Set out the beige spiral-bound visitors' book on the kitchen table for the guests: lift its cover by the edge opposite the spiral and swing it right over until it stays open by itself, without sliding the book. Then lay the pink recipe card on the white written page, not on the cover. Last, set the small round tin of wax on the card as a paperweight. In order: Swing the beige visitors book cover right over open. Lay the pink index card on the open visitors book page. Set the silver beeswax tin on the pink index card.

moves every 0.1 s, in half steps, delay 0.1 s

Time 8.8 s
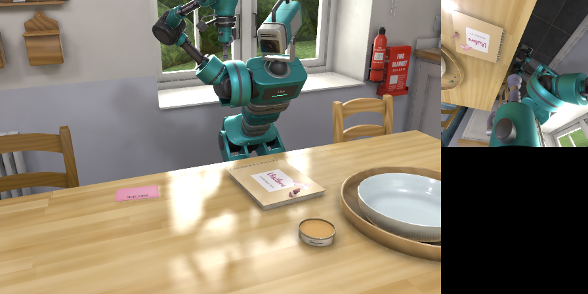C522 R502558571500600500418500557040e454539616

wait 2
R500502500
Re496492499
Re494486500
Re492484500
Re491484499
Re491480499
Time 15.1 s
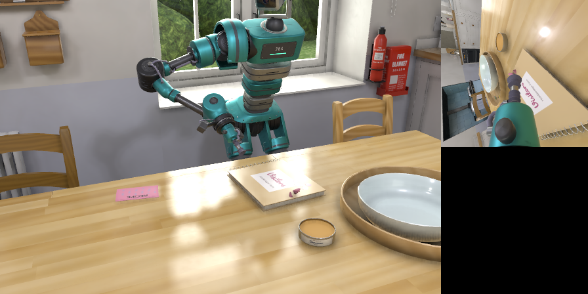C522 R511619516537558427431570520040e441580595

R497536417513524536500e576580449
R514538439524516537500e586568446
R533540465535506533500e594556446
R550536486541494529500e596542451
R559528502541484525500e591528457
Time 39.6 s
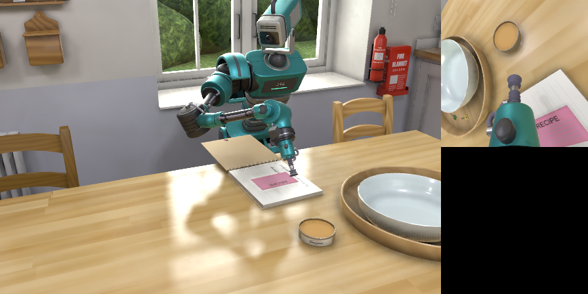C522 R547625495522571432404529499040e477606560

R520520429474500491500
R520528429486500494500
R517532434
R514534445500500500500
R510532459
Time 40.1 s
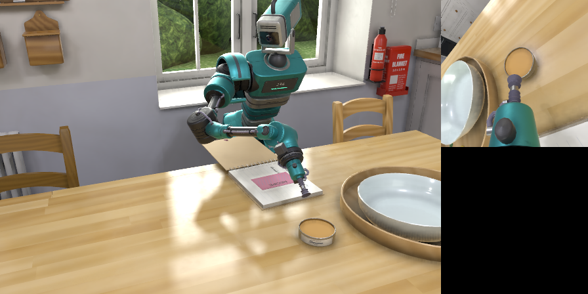C522 R552631476525558423406534495040e488609557

R507524475
R504516486
R503508495
hold
hold
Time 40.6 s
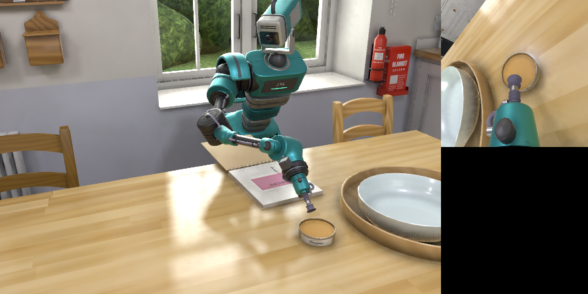C522 R554636471525558423406533495040e492610557

hold
R503508495
R504516492
R506526492501500502500
R505532494
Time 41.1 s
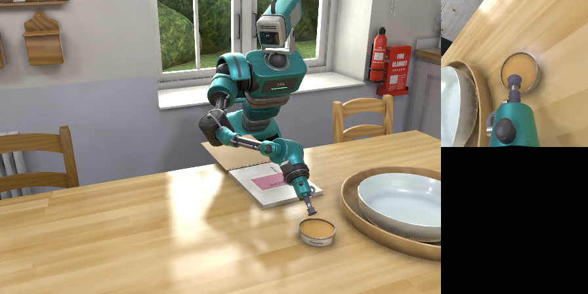C522 R554639470525559423406533495040e495611557

R505526496
R502516499
R498508507
R496502514
R491500524e470500505
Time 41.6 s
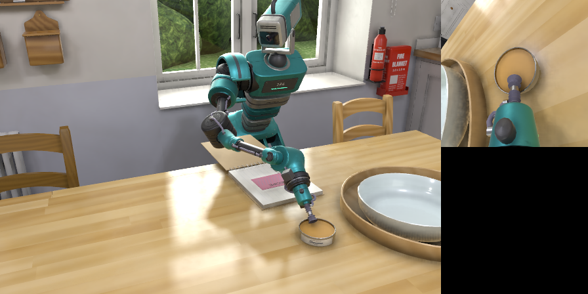C522 R555643471525559423406533495040e494612557

R488500535
R484502549
R482502556
R479500561
R481500560
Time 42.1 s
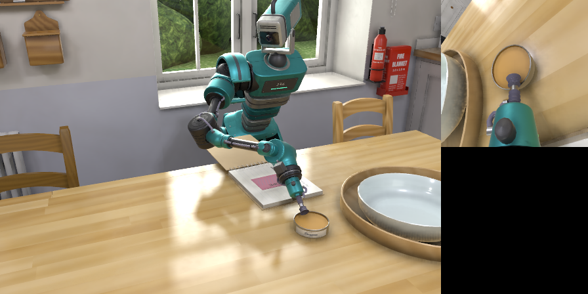C522 R549643486525558423406533495040e481614561

R483500552
R487500540
R492500528
R495498516
R498492507502500499500
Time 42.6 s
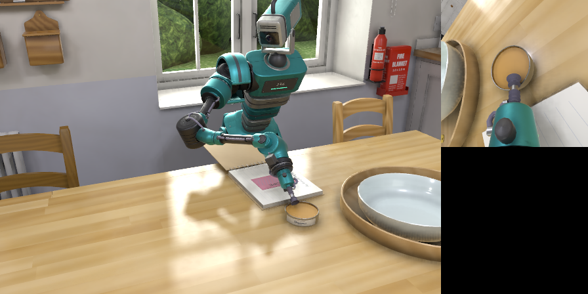C522 R547643494525559423406533495040e474615564

R500486500504500501500
R501484496509500503500
R501488496516500505500
R501490497525500507500e518476484
R501488497530500509500
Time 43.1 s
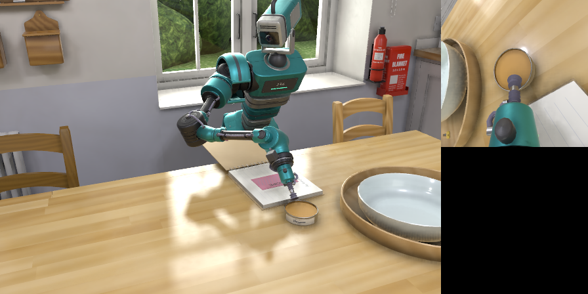C522 R547639494522571433404529500040e476611562

R501488497533500511500
R502490499533500511500
R500490500533500511500
R500490500533500511500
R500492500528500510500
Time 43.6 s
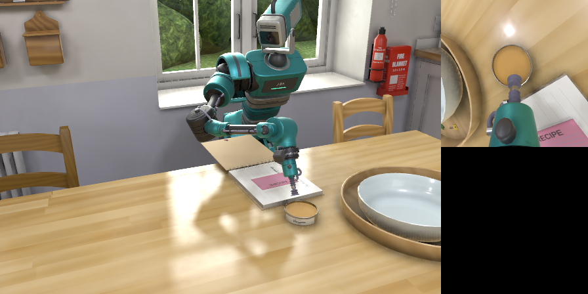C522 R547636494514590458402518507040e486606557

R500494500523500507500
R500494500518500505500
R500496500514500506500
R500496500509500503500
R500496500507500502500
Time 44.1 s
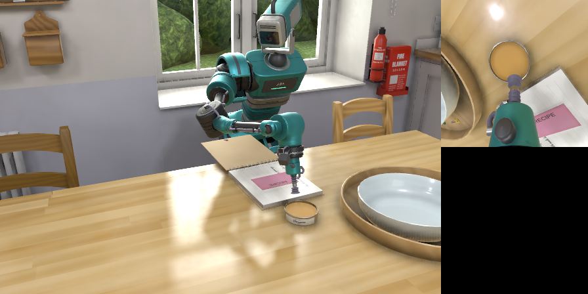C522 R547635494509595471401512509040e492602555

hold
hold
hold
R501506497503500501500
R503514497505500503500
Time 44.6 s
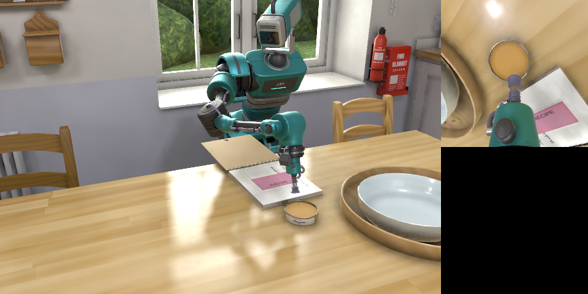C522 R547635493509596473401511509040e494602554

R505520494511500503500
R506522494516498505500
R506522494516498505500
R505522496514500506460
R503526497509500503500
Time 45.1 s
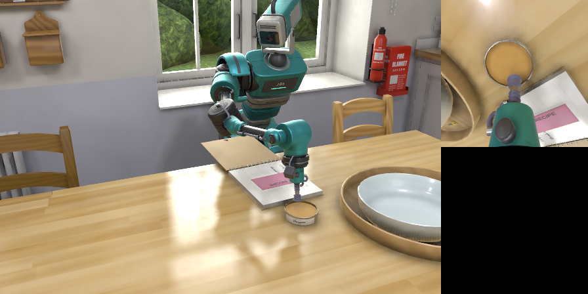C522 R549641492505599486401506509040e504600554

R504528499504500501500
R502524499
R500516500
hold
hold
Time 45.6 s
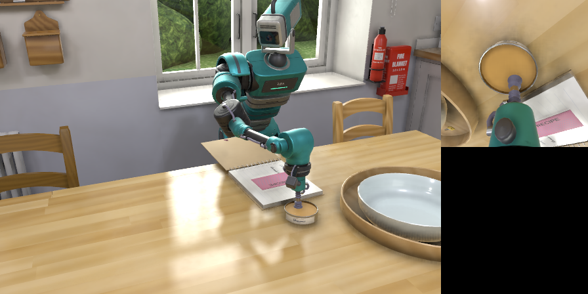C522 R549645492504599488401505510000e506601554

hold
hold
R498502501
R498492501
R499476503
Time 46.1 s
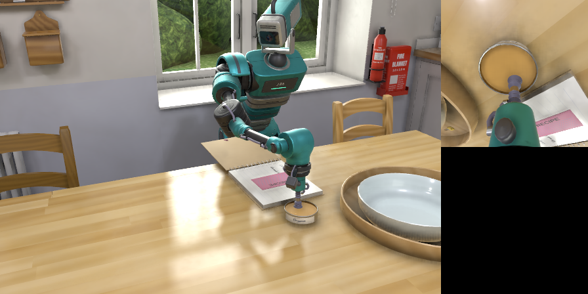C522 R549645492504599489401505510000e506601554

R497462505500500500500
R498464507
R498476507
R499488503
hold
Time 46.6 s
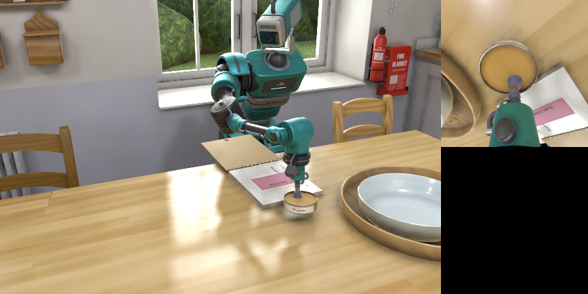C522 R548638493504599489401505510000e503599553

hold
R499490504
R499480509
R496466520
R492456534
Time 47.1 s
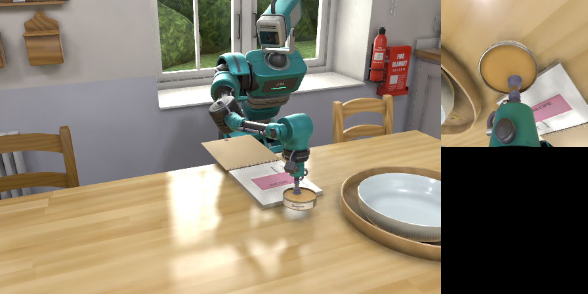C522 R548634495504599489401505509000e501598553

R484450555
R481452573500498500500
R476464585
R474478592e432506517
R475496594e434502518
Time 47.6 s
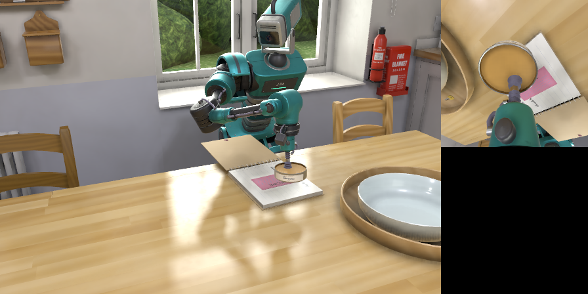C522 R543623515504599487401505509000e484599556

R477514593502498499500e439508521
R479532582
R482546564
R489552545
R492552530
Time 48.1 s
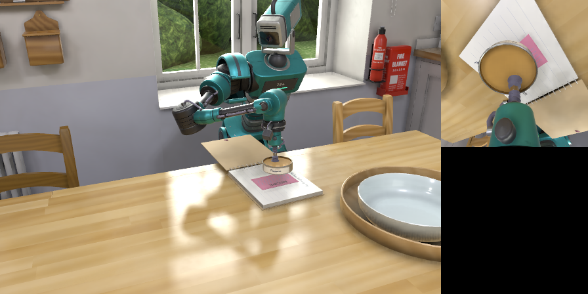C522 R538632535504599488400505508000e471603562

R495544516
R498536507
R501524502
R500514500500500500530
R500506500
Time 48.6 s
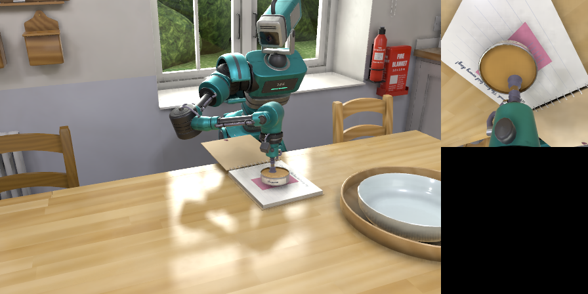C522 R537641537504599489400505508000e469607564

hold
hold
hold
hold
hold
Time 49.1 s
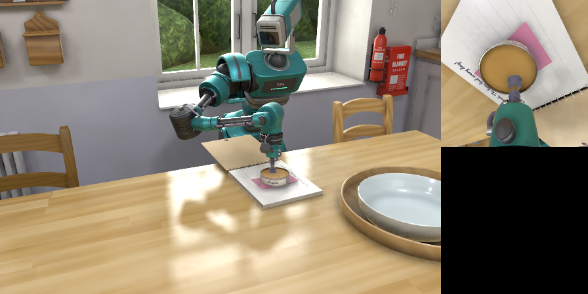C522 R537641537504599489400505508040e469607564

hold
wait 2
R500492500
R498480501
R498468501497500499500
R498462501493500498500
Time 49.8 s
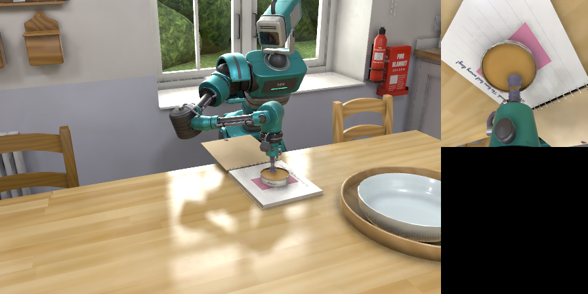C522 R537637537505599488400506508040e469606563

R496464501486500496500
R496466501481500493500
R494466502474500491500
R492468502469500489500
R492468502469500487500
